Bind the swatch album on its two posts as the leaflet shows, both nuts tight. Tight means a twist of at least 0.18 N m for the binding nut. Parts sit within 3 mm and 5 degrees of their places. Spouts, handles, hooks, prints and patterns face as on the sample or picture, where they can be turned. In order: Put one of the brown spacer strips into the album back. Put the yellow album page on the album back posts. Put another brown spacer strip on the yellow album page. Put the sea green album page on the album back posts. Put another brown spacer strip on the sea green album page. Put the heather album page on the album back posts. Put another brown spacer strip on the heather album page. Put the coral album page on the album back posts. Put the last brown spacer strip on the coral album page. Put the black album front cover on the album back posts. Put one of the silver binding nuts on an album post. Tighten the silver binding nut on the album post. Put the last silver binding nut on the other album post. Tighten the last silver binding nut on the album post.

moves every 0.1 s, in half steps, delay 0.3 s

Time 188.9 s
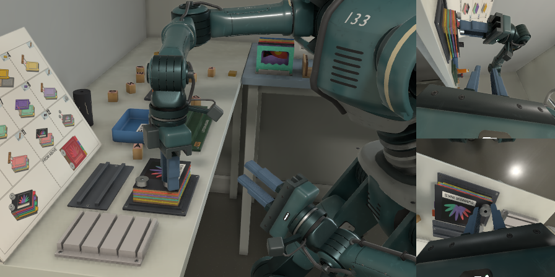C525 R486617450500600500527500404024e494558525 L520605446431464562532407482024e586593348

R500500500499608502500
R500500500500608500500
R500502500500606500500
R500500500499606502500
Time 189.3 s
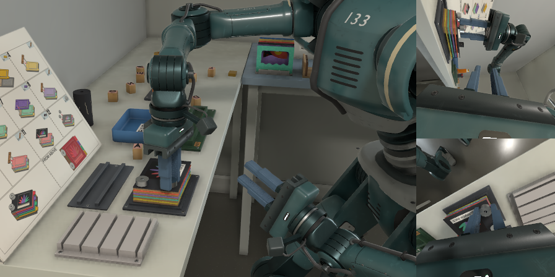C525 R486618450500600500451500413024e494559525 L520605446431464562532407482024e586593348

R501500498501606502500
R499502498502606501500
R498502499500606500500
R500502500499608502500
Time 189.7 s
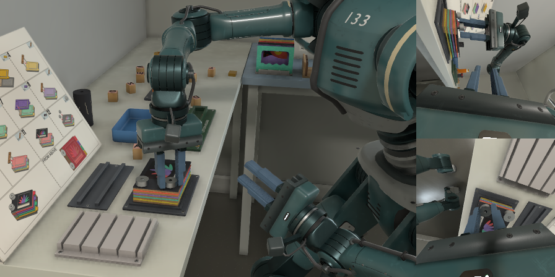C525 R486618450500600499404500474024e494560525 L520605446431464562532407482024e586593348

R500502500499608502500
R498502499499606502500
R498502499499606502500
R498502499501606502500
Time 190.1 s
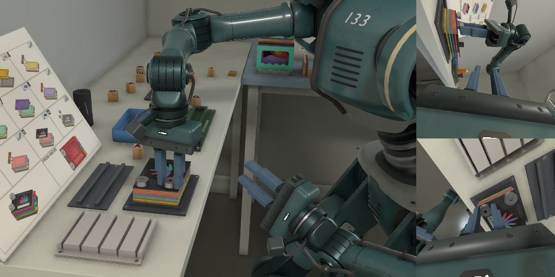C525 R486618450500600500414500550024e494562525 L521605446431464562532407482024e586593348

R498502499500608500500
R498502499500608500500
R498502499499606502500
R498502499501606502500
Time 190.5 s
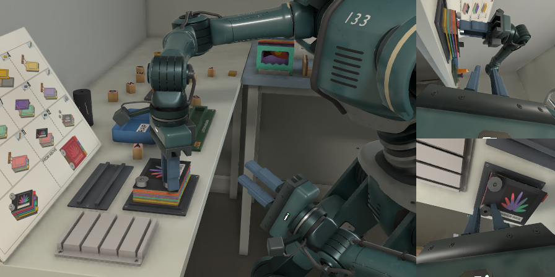C525 R486618450500600500475500597024e494563525 L521605446431464562532407482024e586593348

R498502499500606500500
R498502499500608500500
R498502499499602502500
R500502500499580502500
